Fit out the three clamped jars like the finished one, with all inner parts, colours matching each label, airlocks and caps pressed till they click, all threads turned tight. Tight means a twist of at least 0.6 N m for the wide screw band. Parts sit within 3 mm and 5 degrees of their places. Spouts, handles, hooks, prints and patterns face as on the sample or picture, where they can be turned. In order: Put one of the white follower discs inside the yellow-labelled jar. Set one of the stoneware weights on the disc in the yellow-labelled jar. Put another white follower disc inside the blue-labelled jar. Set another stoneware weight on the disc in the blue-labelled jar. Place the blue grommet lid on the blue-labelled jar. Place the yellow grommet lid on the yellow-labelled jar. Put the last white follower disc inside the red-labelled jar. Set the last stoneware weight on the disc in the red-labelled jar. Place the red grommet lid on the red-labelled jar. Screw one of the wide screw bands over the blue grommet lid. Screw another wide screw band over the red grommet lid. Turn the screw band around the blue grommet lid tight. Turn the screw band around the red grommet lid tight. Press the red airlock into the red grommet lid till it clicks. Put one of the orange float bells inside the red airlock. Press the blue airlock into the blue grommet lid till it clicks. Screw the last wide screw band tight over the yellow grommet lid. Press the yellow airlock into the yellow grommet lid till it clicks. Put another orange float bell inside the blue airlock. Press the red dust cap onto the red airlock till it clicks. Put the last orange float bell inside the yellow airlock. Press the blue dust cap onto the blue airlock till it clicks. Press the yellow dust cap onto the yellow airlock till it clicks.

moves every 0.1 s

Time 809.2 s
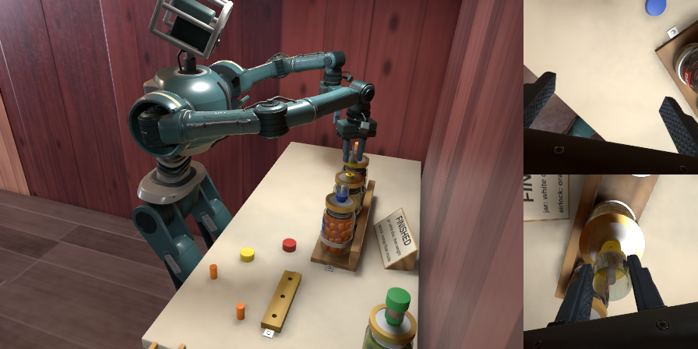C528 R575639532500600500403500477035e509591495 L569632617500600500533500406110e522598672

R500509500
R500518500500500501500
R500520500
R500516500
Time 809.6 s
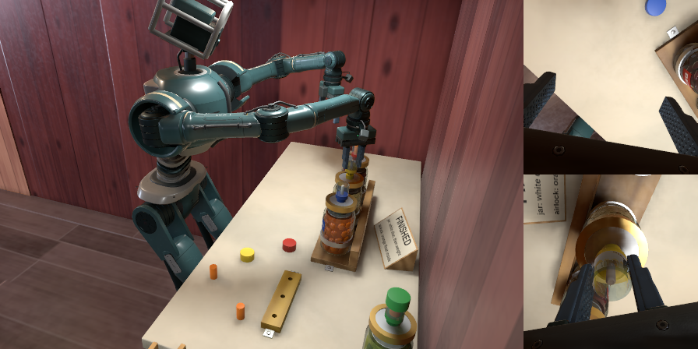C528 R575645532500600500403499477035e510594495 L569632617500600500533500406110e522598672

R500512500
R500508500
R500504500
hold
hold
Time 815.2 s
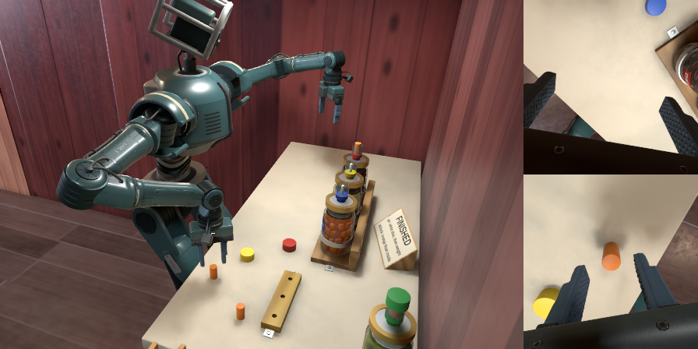C528 R470687467500600500403500477048e410604430 L569632617500600500533500406110e522598672

hold
hold
hold
R501500500
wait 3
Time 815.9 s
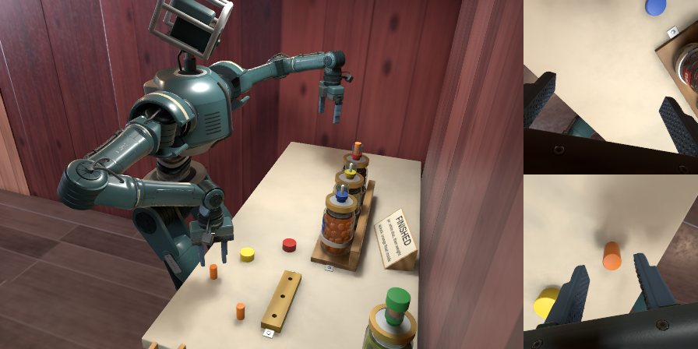C528 R470687467500600500403500477048e410604430 L569632617500600500533500406110e522598672

R500507501500500500489
R500514501
R499513501
R499509500
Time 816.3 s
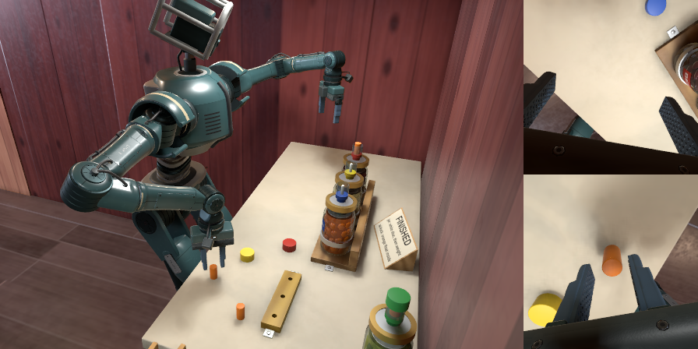C528 R470691467500600500403500477037e412606430 L569632617500600500533500406110e522598672

hold
hold
hold
R501500500500500500480 L500500500500500500460
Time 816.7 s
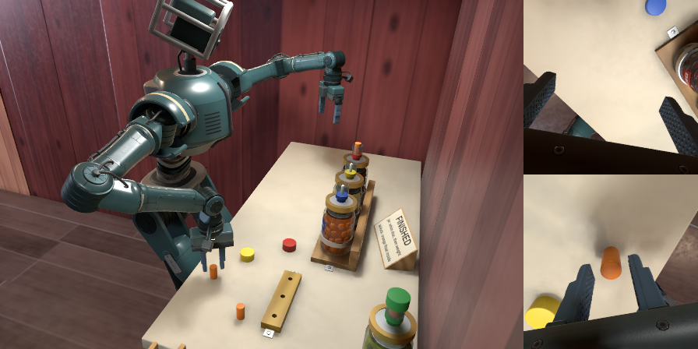C528 R470692467500600500403500477037e413606430 L569632617500600500533500406110e522598672

L500500500500501500460
R500500500 L500500500500501500460
L500501499500501500462
L497504492500499500500e501496499
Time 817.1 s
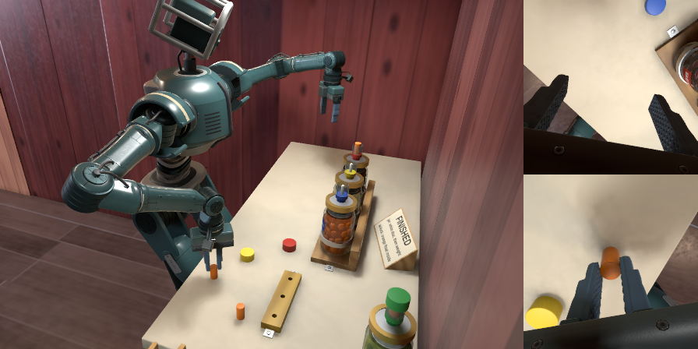C528 R470692467500600500403500477020e413606430 L569632617500600500532500405081e522598672

L493508483
L489513473
R500499500 L486518465
R500492500 L484521458
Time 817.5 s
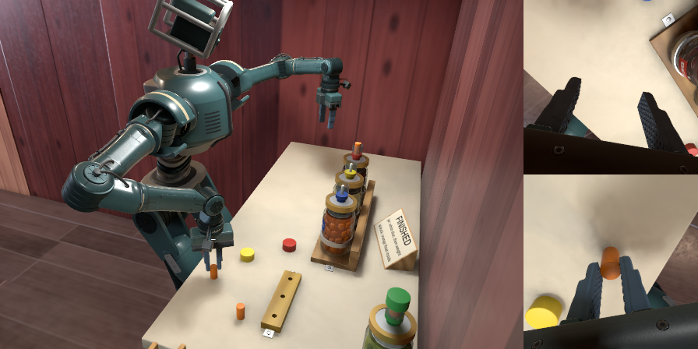C528 R470692467500600500403500477020e413605430 L565637606500600500533501406061e526598668

R502484500 L482522454
R509479503 L480523453
R518476506 L481524453
R530472509 L482524453e523505468
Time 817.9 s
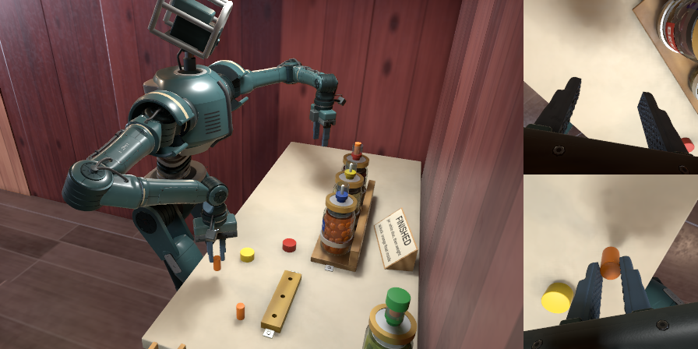C528 R474684468500600500403500477020e414605429 L558647586500600501533501406061e536600657

R538469511 L481523452e522505464
R543469513 L481523453
R544470514 L482524453
R544469514 L482523452
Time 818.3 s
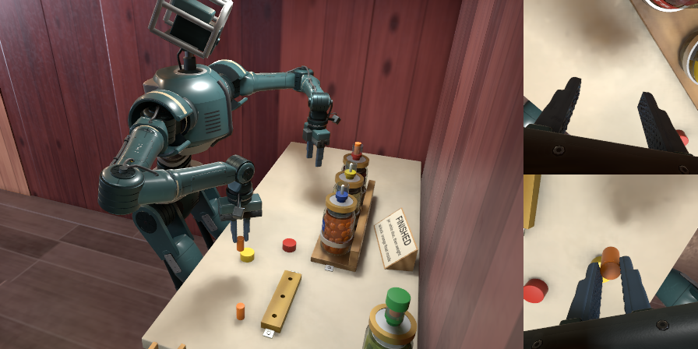C528 R491671474500600500403500477020e434605427 L550657565500600501533501406061e545604640

R544469513e549490503 L481523452e513510453
R543469513e548488505 L481523453e509511452
R543470513e546487508 L482523454e506511453
R544470513 L482523453
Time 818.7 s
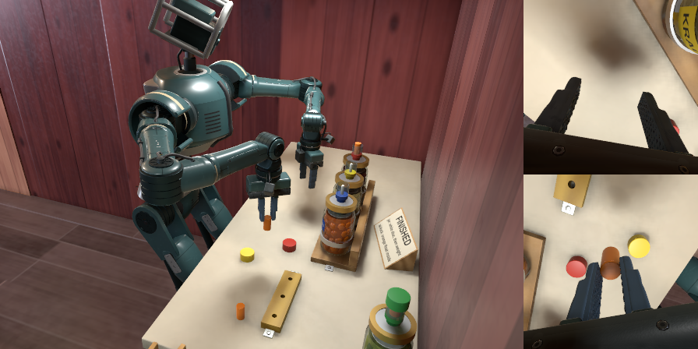C528 R510657480500600500403500477020e454600430 L543667545500600501533501406061e550609619

R544469513 L482524452
R544469513 L481523452
R544470513 L481523453
R544469513 L482524453
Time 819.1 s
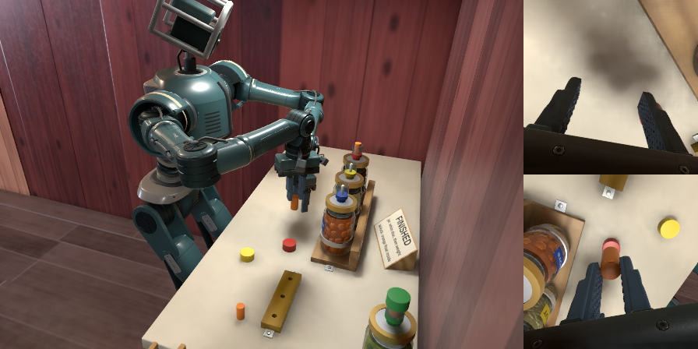C528 R529644486500600500403500477020e472595438 L535678524499600501533501406061e548615598

R543470513 L483523453
R544471514 L483521456
R545473514500499500500 L485519461499500499500e481507463
R544479513 L490515471e484505472
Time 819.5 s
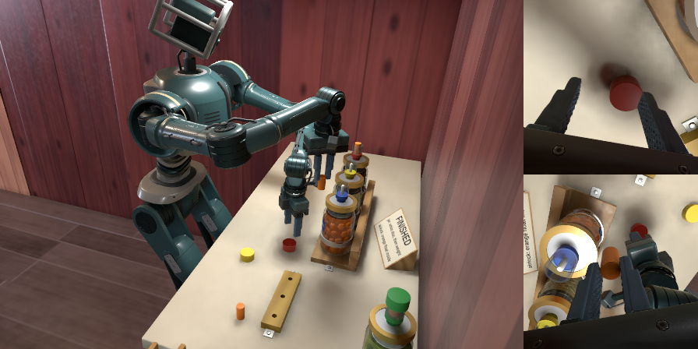C528 R547632492499600500403499477020e487589450 L528687505500600501533501406061e540621579

R539486511 L494510481
R530495509 L497506491
R521501506
R511503502 L500500500
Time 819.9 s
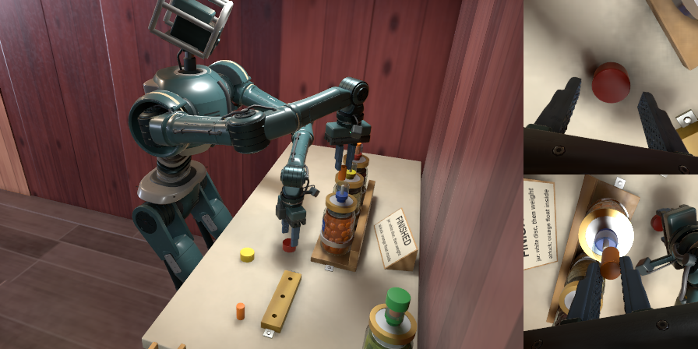C528 R561628497499600500403499476020e496586461 L526690500500600500533500406061e537622574

hold
R500501499
hold
hold
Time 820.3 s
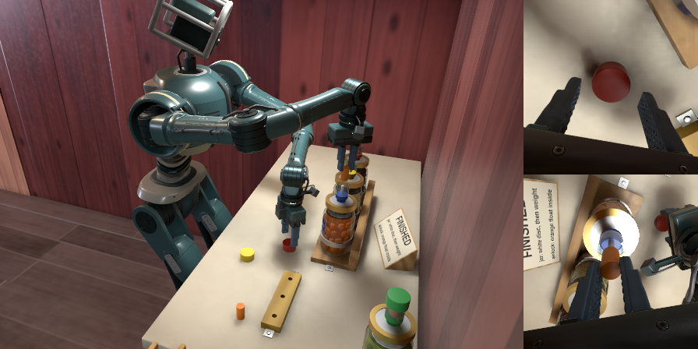C528 R562629497500600500403500476020e496587462 L526690500500600500533500406061e537622574

hold
R500506500 L501506500
R500511500501500499500 L501512500
R500516500 L500516500
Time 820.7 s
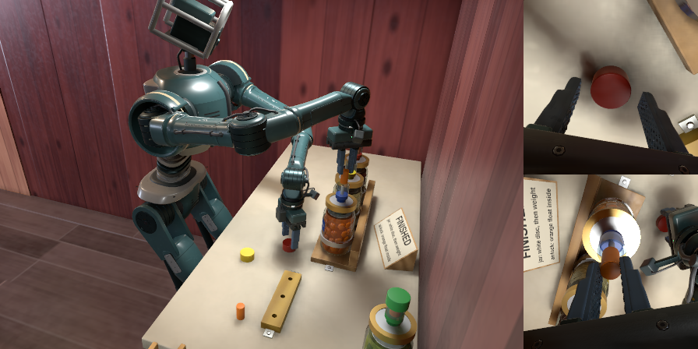C528 R562632497500600500403501476020e496588461 L527693500500600500533500406061e536623574

R500517500 L499515499
R500518501 L499511499
R500517500 L500508500
R500512500
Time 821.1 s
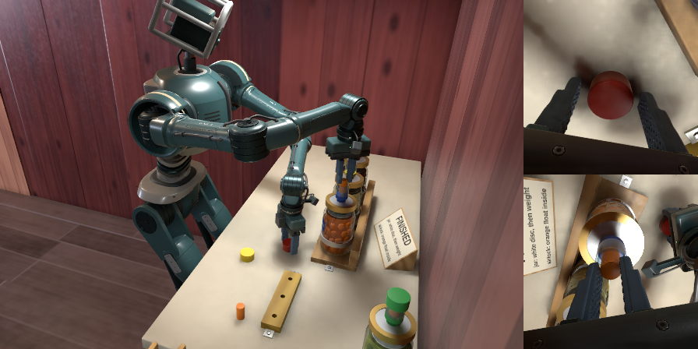C528 R562639497500600500403501476020e496592460 L526698500500600500533500406061e535626573

R500507500
R500503500
hold
hold
R500500500500500500517 L500500500500500500472
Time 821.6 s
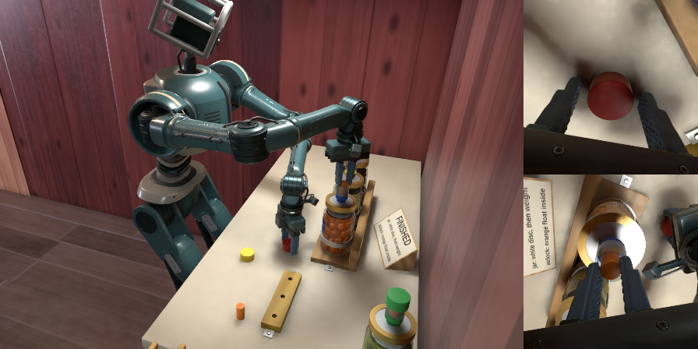C528 R562640497501600501403501476020e496593460 L526697500500600500533500406061e535626573

L500500500500499500500
hold
R500499500
R500493500
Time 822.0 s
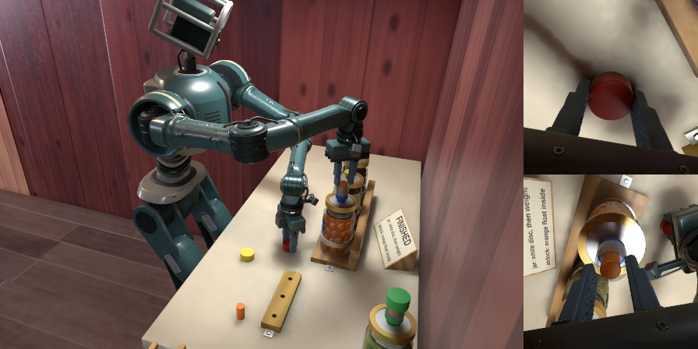C528 R562640497500600500403501476035e496592460 L526697500500600500534500406042e535626573

R498486498 L500499500
R492485493 L500492500
R484490486 L501483501500501500500
R474497477 L506473506
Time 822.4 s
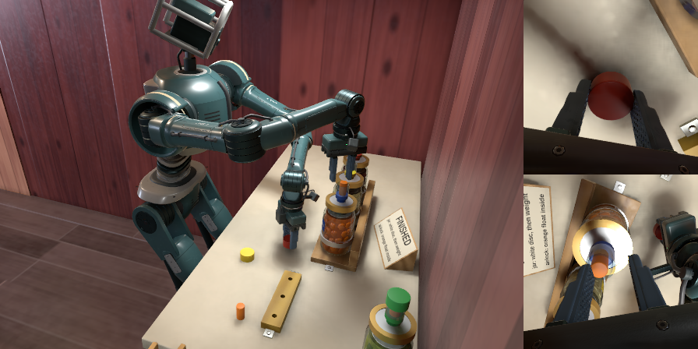C528 R557635493501600501403501476037e493590457 L527693500500600500533500406042e536625574

R466505470 L511464511
R463515467 L516457517e518474519
R464522467 L519455520
R465527468 L522455523
